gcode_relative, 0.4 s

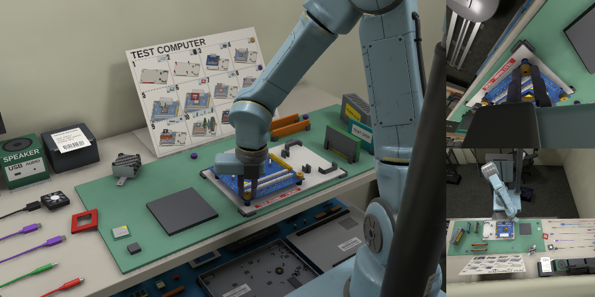R 380 89 55, 0 0 -100, 60 80 0, 16. Base. Camera -257 564 625, 73 -46 -50, -55 -84 -2

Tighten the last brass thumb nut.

G91 G1 X-2.7 Y6.2 Z-0.1 A-0.2 B-0.1 C-47.6 S9.2
